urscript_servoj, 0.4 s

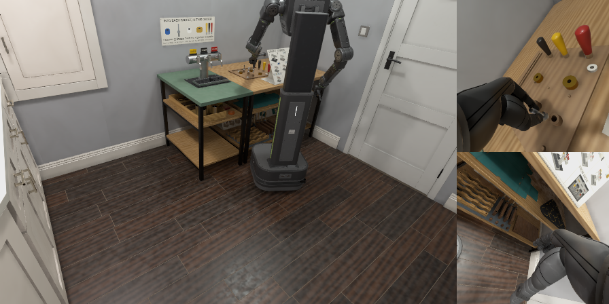R joints -40 14 0 83 -1 -11 2, 164 -302 721, -7 -18 -98, 99 13 -10, 81, tips 13 -10 103, 18 89 104, 3 90 105, -11 90 102, -24 88 86. L joints 22 16 -32 66 4 -47 35, 572 181 858, 0 0 -100, -100 -7 0, 0, tips 13 -30 104, 14 -46 105, 5 -38 54, -9 -35 49, -18 -35 44. Torso joints 923. Base. Camera -1855 707 1515, 83 -12 -55, -11 -99 5
servoj([-0.6954, 0.2364, -0.0086, 1.4573, -0.0185, -0.2004, 0.0312]) # right
rq_move(0) # right
set_thumb([0.013, -0.010, 0.103]) # right
set_index([0.018, 0.089, 0.104]) # right
set_middle([0.003, 0.090, 0.105]) # right
set_ring([-0.011, 0.090, 0.102]) # right
set_little([-0.024, 0.088, 0.086]) # right
servoj([0.3876, 0.2740, -0.5566, 1.1547, 0.0728, -0.8139, 0.6186]) # left
rq_move(255) # left
set_thumb([0.013, -0.030, 0.104]) # left
set_index([0.014, -0.046, 0.105]) # left
set_middle([0.005, -0.038, 0.054]) # left
set_ring([-0.009, -0.035, 0.049]) # left
set_little([-0.018, -0.035, 0.044]) # left
set_torso([0.923])
set_base([0.000, 0.000, 0.0000])

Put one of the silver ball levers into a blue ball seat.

servoj([-0.6942, 0.2363, -0.0089, 1.4548, -0.0184, -0.1990, 0.0311]) # right
servoj([0.2754, 0.5251, -0.4975, 1.4713, 0.2612, -0.9221, 0.5675]) # left
set_thumb([0.013, -0.036, 0.102]) # left
set_index([0.015, -0.039, 0.103]) # left
set_middle([0.005, -0.037, 0.055]) # left
set_ring([-0.009, -0.035, 0.048]) # left
set_base([0.000, 0.000, 0.0004])
